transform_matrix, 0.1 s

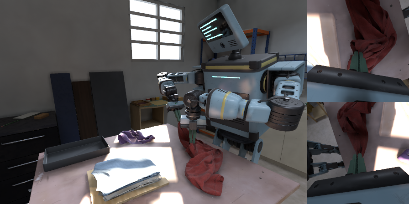R 306 -177 993, 12 57 -81, 98 -21 0, 3. L 439 56 982, -6 -5 -100, -68 73 1, 2. Base. Camera 976 533 1330, -54 -81 -22, -83 56 -2
right matrix: 0.166 0.978 0.125 0.306 0.795 -0.207 0.570 -0.177 0.583 0.005 -0.812 0.993; gripper: 0.003
left matrix: -0.728 -0.682 -0.063 0.439 -0.681 0.731 -0.047 0.056 0.078 0.009 -0.997 0.982; gripper: 0.002
base: 0.000 0.000 0.000

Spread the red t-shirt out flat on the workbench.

right matrix: 0.151 0.982 0.115 0.319 0.798 -0.190 0.572 -0.177 0.583 0.006 -0.812 1.022; gripper: 0.005
left matrix: -0.658 -0.748 -0.087 0.445 -0.742 0.663 -0.097 0.065 0.130 0.001 -0.991 1.014
